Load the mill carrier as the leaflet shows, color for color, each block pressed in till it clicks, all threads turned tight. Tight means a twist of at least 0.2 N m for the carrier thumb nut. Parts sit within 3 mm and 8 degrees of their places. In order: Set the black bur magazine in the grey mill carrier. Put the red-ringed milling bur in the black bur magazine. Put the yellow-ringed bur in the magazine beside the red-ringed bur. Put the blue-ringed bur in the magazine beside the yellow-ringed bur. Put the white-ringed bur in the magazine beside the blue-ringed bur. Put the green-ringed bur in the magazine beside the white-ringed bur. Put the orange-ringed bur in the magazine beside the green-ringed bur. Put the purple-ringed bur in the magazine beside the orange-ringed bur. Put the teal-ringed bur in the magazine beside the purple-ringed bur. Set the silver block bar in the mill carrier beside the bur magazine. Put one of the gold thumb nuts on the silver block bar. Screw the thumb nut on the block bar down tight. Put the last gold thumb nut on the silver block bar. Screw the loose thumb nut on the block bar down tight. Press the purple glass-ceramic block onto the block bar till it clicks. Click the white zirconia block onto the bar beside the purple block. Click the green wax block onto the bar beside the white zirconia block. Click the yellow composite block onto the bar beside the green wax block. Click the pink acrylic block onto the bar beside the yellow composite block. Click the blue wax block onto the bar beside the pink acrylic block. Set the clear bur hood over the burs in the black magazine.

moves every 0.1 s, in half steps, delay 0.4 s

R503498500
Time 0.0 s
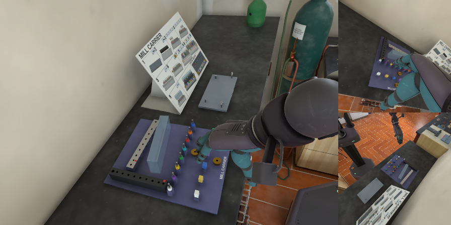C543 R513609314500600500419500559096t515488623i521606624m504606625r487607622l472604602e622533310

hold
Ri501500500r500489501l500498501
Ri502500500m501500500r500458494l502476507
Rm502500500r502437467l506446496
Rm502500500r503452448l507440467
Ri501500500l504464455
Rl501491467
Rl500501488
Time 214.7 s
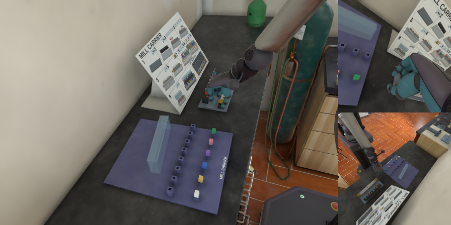C543 R523644400500600500417500555011t515529624i515565626m506543574r490540566l479539560e590516378

R450518364500474500500e449518465
R462536394500480500500e443530488
R476546429498486501500e443536511
R490538462e458530519
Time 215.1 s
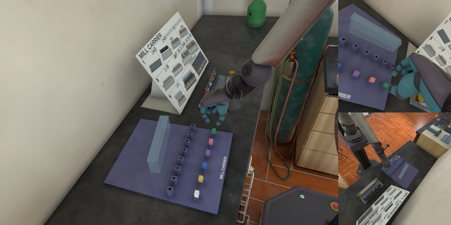C543 R515644378500600501410500543011t515529624i515565626m506543574r490540566l479539560e585516370

R496522484e476518514
Re490508507
hold
R502500499500500500500
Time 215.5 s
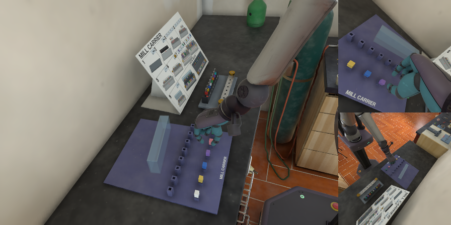C543 R509650364500600500406500534011t515529624i515565626m506543574r490540566l479539560e576521369

hold
hold
hold
hold
hold
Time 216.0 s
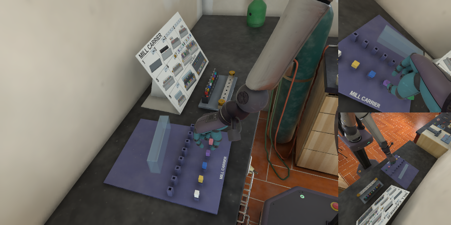C543 R509652364500600500406500534011t515529624i515565626m506543574r490540566l479539560e575522370

R504500504
hold
R505500506
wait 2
R503498501
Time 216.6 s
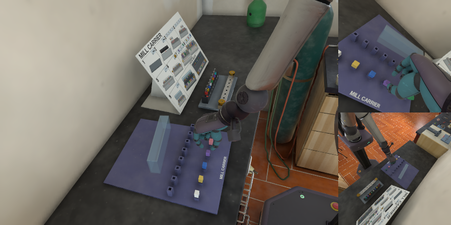C543 R509652364500600500406500534011t515529624i515565626m506543574r490540566l479539560e575522370

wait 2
R503508501500498500500
R504520500
R504532500500496500500
R503536501
R503534501
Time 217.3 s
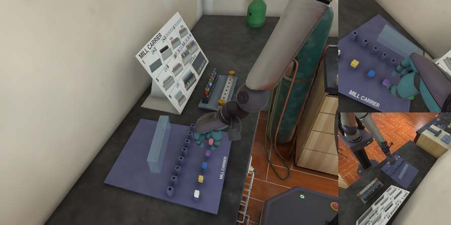C543 R509652364500600500406500534011t515529624i515565626m506543574r490540566l479539560e575522370

R503528501
R503518501
hold
hold
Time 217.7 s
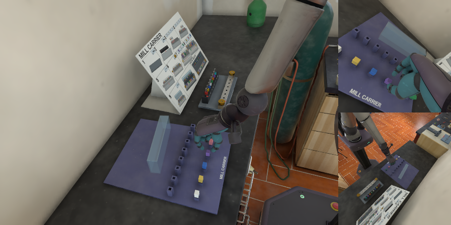C543 R510656364500600500405500532011t515529624i515565626m506543574r490540566l479539560e571526374

hold
hold
Rt500505500i501495500
hold
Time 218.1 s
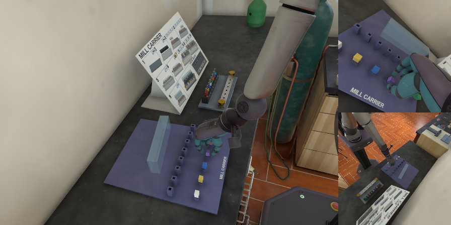C543 R510660364500600500405500532011t515529624i515565626m506543574r490540566l479539560e569528375

Ri501494500
Rt500504500i500494500
Rt500504500i500495500
Rt499500500i500498500
Rt500505498i501493497r500500499l500500499
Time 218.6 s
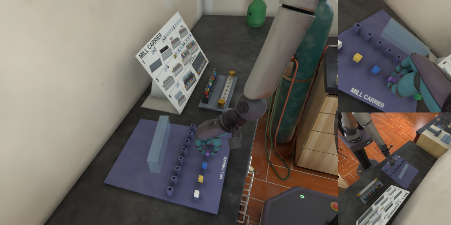C543 R510660364500600500405500532004t515533624i516560626m506543574r490540566l479539560e569528375

Rt501511496i502487495m501500497r500500497l500500497
Rt502516494i503485494
Rm500500497r500500497l500500497
R503488501i502485494m500500497r500500497
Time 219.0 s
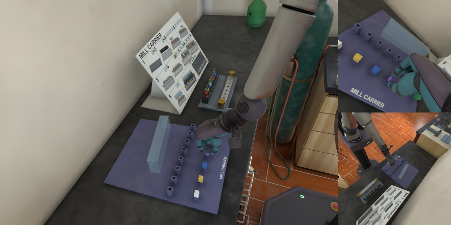C543 R510660364500600500405500532002t515534624i516557626m506543574r490540566l479539560e569528375

R503470501m500500497l501501498
R507446510m500500497r500500497l501501498
R514424529500502500500
R525422559m500500497r499500497l500500498
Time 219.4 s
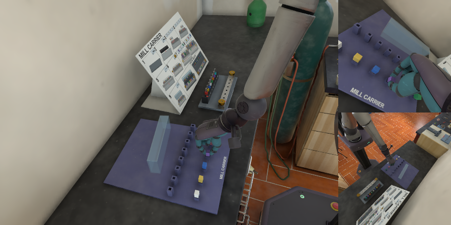C543 R510659364500600500405500532000t515535624i517557625m506543570r491540562l479539556e570528375

R537434591501504502500
R546456618m500500497r500501498l500500498e579472546
R550474632501504502500e573488571
R555486638500504500500
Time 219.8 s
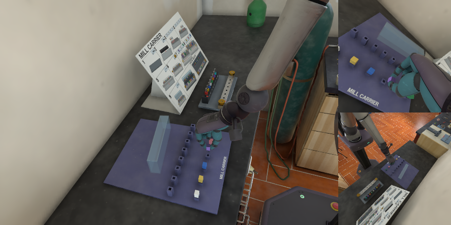C543 R511650367500600500405500533000t515535624i516557625m506544567r490540559l479540554e578520371

R556494640500504500500m500501499r499501499l500501499
R556496640
R556498640501504502500
R556498640499504503500m500501499r500501499
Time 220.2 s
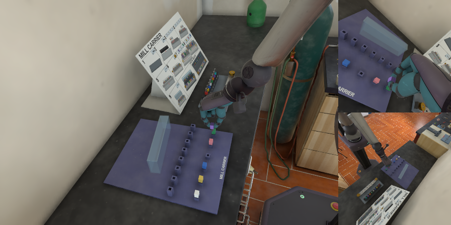C543 R518645386499600501406499535000t515535624i516557625m507544564r491541557l479540552e589517379

R556498640
R555506638501504502500
R554516634501504502500
R545532612501504502500
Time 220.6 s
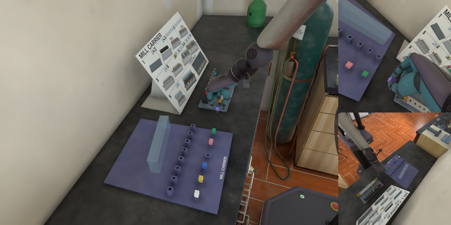C543 R526644407499600501407499536001t515535624i516557625m507545563r490542556l478541551e600519392

R532546578
R519546542
R509532518
hold
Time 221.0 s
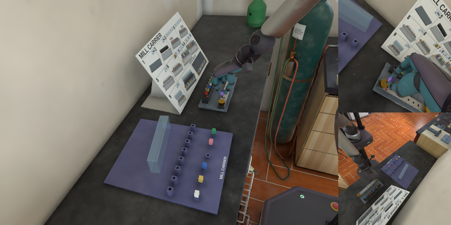C543 R534646428498600501408498538001t515535624i516557625m507545563r490542556l478541551e611524404

hold
hold
hold
hold
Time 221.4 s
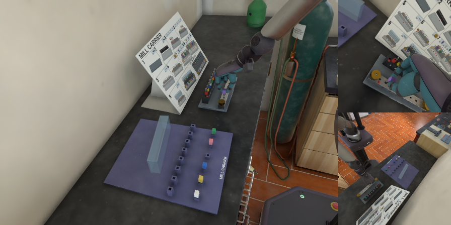C543 R536652433498600500408498539001t515535624i516557625m507545563r490542556l478541551e613530411

hold
R501498497
R500498496
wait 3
R502498499
hold
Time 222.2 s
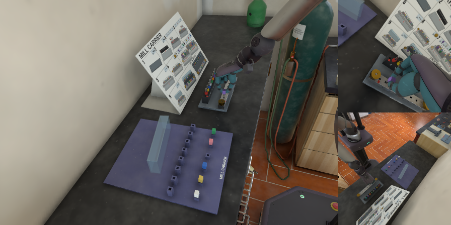C543 R536652433498600501408498539001t515535624i516557625m507545563r490542556l478541551e613530411

hold
R502504499502504499500
R503508501502506499500
R502510499
R502508499500504500500
R502506499
R502504499
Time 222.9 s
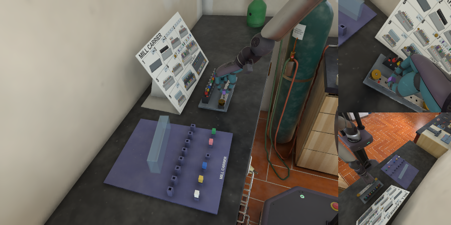C543 R536653433498600501408498540001t515535624i516557625m507545563r490542556l478541551e612530411

R502504499
R502504499
R502506499
R502508499
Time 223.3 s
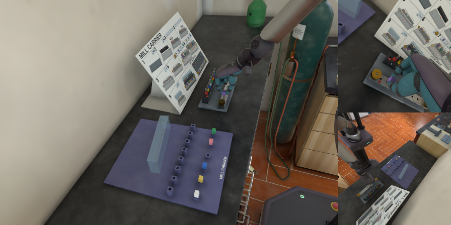C543 R536654433498600501409498541001t515535624i516557625m507545563r490542556l478541551e611531411

R502510499
R502510499
R502508499
hold
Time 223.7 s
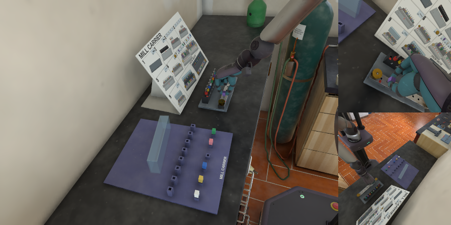C543 R536655433498600501409498542001t515535624i516557625m507545563r490542556l478541551e611531412

hold
hold
hold
R501500497t503523491i504477490m500499501
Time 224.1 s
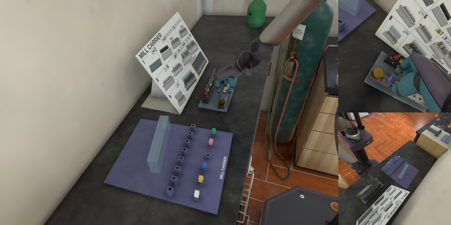C543 R536657433498600501409498542001t515535624i516557625m507545563r490542556l478541551e611533413

R501502497t505532485i507469483
R501506497i506468482
R502510499t505532484m500500499
R502516499r500501500
R502520499
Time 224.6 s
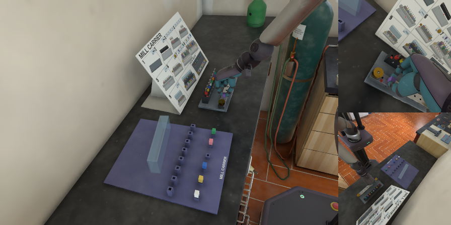C543 R536657434498600501409498542000t515535624i517556625m507545563r490542556l478541551e611533413

R502520499
R502518499499500498500
R502508499
R502498499
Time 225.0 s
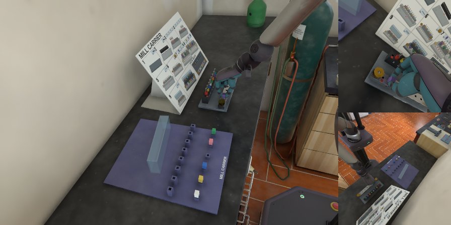C543 R536658433498600502409498542000t515536623i517556625m507545563r490543556l478541551e611534414

R501496497
hold
hold
hold
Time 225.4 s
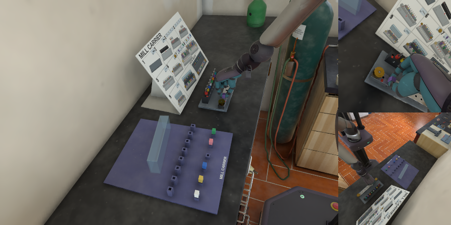C543 R536658434498600502409498542000t515536623i517556625m507545563r490543556l478541551e610533414

hold
Rt502517494i503483493
Rt501500500i500499500
Rt500498500i499502500
Rt500496500i499504500
Rt500494500i499507500m500500502r500499502l500499501
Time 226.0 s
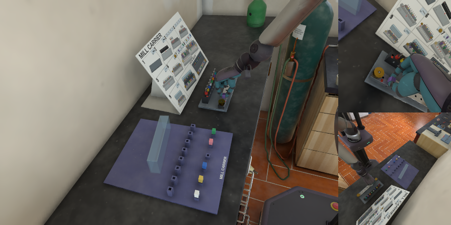C543 R536658433499600501409498542000t515536623i517556625m507545563r490543556l478541551e610533413

Rt500494500i499507499m500499507r500500504l501497503
Rt500497501i499504500m500499505r500499504l500498505
Rm500498505
R501486497m500499504r500497504l501500503
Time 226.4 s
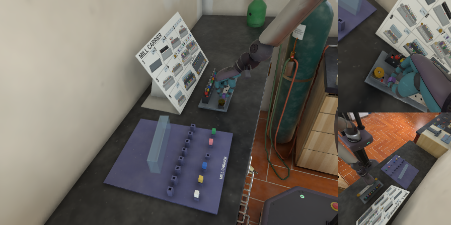C543 R536658433499600501409498542005t515532624i516560626m507545563r490543556l478541551e610533413

R498464492t500501500r500498505l501500502
R490448467m500500502
R475444428500498500500m499500502l500500502
R462454392500496500500r500500501
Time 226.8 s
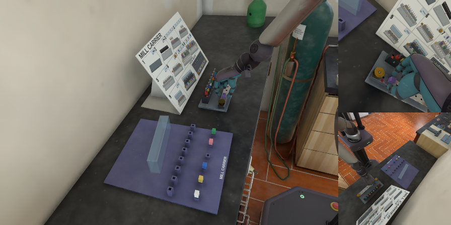C543 R536658433499600501409498542011t515528625i515566626m507542569r490542561l478539556e610533413

R452468368m500501502e439456423
R451480357500496500500l500500501
R449488353499496498500m500501501
R450490351499496498500
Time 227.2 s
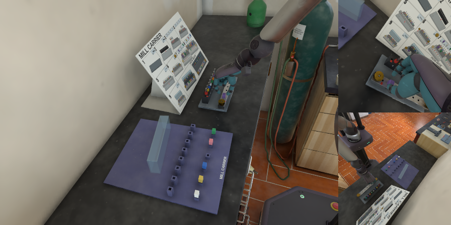C543 R533651428499600501409498541011t515528625i515565626m506542573r490540565l479539558e607525404

R448492352499496498500
R448490352500496500500
R448492352500496500500e437488406
R448492352500496500500
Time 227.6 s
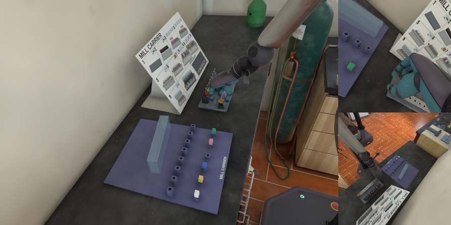C543 R525648406499600501408499539011t515528624i515565626m506543574r490540566l479539559e596520392

R448492352500494500500
R448490352
R448490352500496500500
R448490352500496500500e459510427
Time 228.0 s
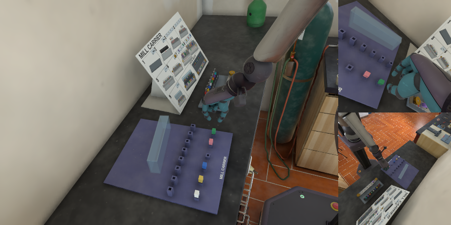C543 R517647384499600501407499537011t515528624i515565626m506543574r490540566l479539560e586518377

R450492351499496498500
R449498353497496499500
R449506353497496499500
R457522374
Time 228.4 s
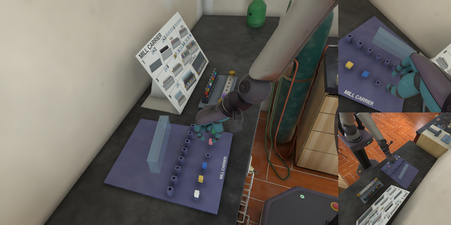C543 R508645361499600501406499535011t515528624i515565626m506543574r490540566l479539560e579518363

R471540407500496500500
R484542445
R494530474
hold
